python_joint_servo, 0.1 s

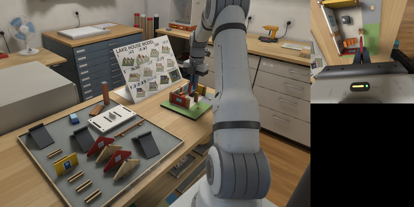R joints 43 37 85 0 58 38, 502 -412 124, -1 1 -100, -99 -15 0, 5. Torso joints 552. Base. Camera -56 345 585, 63 -57 -52, -67 -74 1
arm.servo_j([0.751, 0.654, 1.488, 0.003, 1.009, 0.672])
arm.gripper.move(0.005)
torso.move(0.552)
base.move(0.000, 0.000, 0.000)

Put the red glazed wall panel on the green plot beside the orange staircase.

arm.servo_j([0.752, 0.671, 1.491, 0.002, 0.984, 0.671])
arm.gripper.move(0.000)
